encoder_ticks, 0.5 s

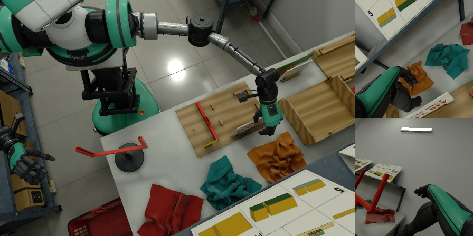R joints 70 67 -72 112 -135 -9 -131, 562 -94 1044, 42 74 -52, 54 26 80, 96, tips 15 -12 123, 21 106 124, 4 106 125, -13 107 122, -28 104 102. L joints 57 85 -35 58 89 -61 -13, 476 720 996, 5 0 -100, -94 -33 -4, 33, tips 15 -23 124, 24 -71 125, 6 -71 125, -10 -41 65, -22 -40 59. Torso joints 229. Base. Camera 687 363 1791, -33 3 -94, 9 100 0
2843,2813,1225,3323,513,1945,556,96,15,-12,123,21,106,124,4,106,125,-13,107,122,-28,104,102,2691,3020,1649,2702,3060,1354,1906,33,15,-23,124,24,-71,125,6,-71,125,-10,-41,65,-22,-40,59,229,0,0,2048

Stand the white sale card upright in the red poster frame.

2842,2814,1226,3324,513,1946,556,96,15,-12,123,21,106,124,4,106,125,-13,107,122,-28,104,102,2611,3111,1599,2713,3216,1420,1843,33,15,-23,124,24,-71,125,6,-71,125,-10,-40,67,-21,-39,59,229,0,0,2048
